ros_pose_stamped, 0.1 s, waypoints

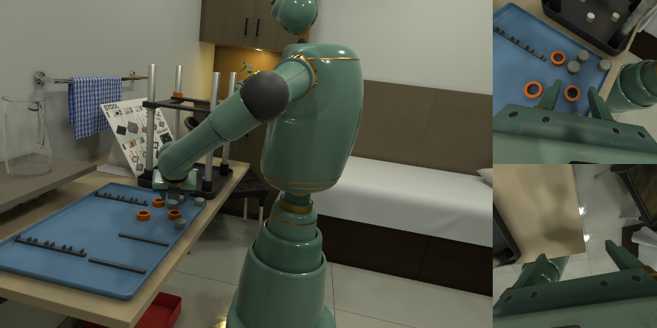R 330 -347 899, 0 0 -100, 0 -100 0, 110. L 354 333 837, 23 -63 -74, -94 -35 1, 51. Base. Camera 24 1171 1231, 15 -94 -29, -98 -19 11
right_pose: {position: {x: 0.3304, y: -0.3470, z: 0.8991}, orientation: {x: -1.000, y: -0.001, z: 0.000, w: 0.001}}
right_gripper: {position: 0.1100}
left_pose: {position: {x: 0.3545, y: 0.3330, z: 0.8371}, orientation: {x: 0.766, y: -0.533, z: 0.292, w: 0.209}}
left_gripper: {position: 0.0509}
base: {forward: 0.0000, left: 0.0000, turn_left: 0.000}

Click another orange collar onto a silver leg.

right_pose: {position: {x: 0.3308, y: -0.3466, z: 0.8990}, orientation: {x: -1.000, y: 0.000, z: 0.000, w: 0.000}}
left_pose: {position: {x: 0.3531, y: 0.3340, z: 0.8292}, orientation: {x: 0.767, y: -0.533, z: 0.291, w: 0.208}}
base: {forward: 0.0003, left: -0.0005, turn_left: 0.000}
